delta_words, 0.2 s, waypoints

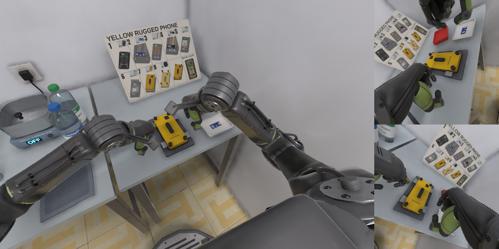R 14 407 364, 0 100 0, -39 0 92, 13, tips 17 27 106, 17 67 108, 6 43 74, -10 40 66, -21 39 60. L -135 475 317, 0 100 1, -27 1 -96, 14, tips 17 -27 106, 18 -67 108, 6 -43 74, -10 -40 66, -21 -39 60. Base. Head -23 49. Camera 537, 0 75 66, 100 0 0

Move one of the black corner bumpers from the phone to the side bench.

R right 6 down 11 away 21t500500500i500500500m500500501r500500500l501500500 L right 22 down 5 away 8 tipaway 0 open 1t500500500i500499500m500500501r500499500l501500500 B500501500
